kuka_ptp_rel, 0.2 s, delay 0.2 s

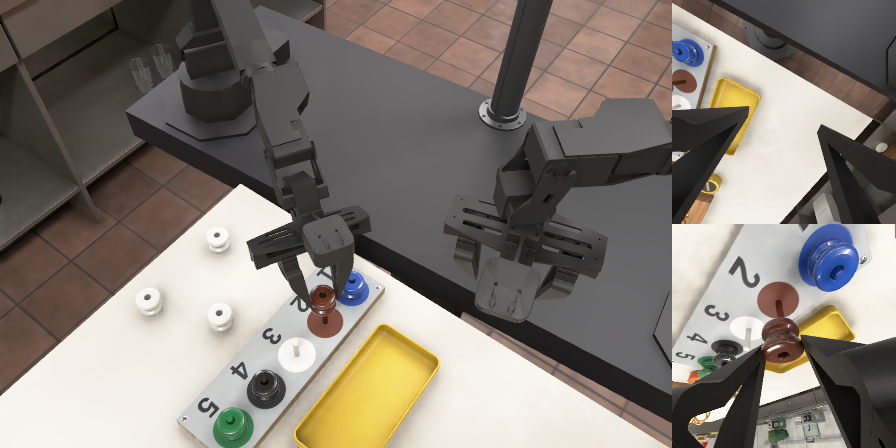R joints 56 19 91 -1 40 0, 357 -25 89, 27 40 -87, -83 55 -1, 34. L joints 53 4 86 0 92 63, 285 172 199, -2 4 -100, -17 98 4, 66. Camera 682 208 768, -51 -33 -80, -55 84 0

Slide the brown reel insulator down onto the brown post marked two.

R: PTP_REL {A1 0.28, A2 0.38, A3 1.04, A4 -0.13, A5 -1.52, A6 0.15}
R: GRIP(23.9)
